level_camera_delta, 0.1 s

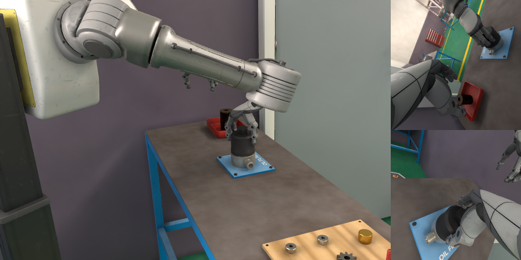R 126 522 1273, 1 100 -1, -76 2 65, 75, tips 11 6 134, 26 96 136, 7 99 135, -11 93 131. L -7 392 1507, 10 92 37, -96 0 27, 79, tips 11 -3 134, 25 -99 135, 7 -99 136, -11 -99 131. Base. Camera 624, -2 35 94, 100 6 0

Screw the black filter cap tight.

R497501504502555500485t502535495i498482499m500490499r501495500 L500500500500500500501t500501500i500500500m500501500r500500500 B500500500
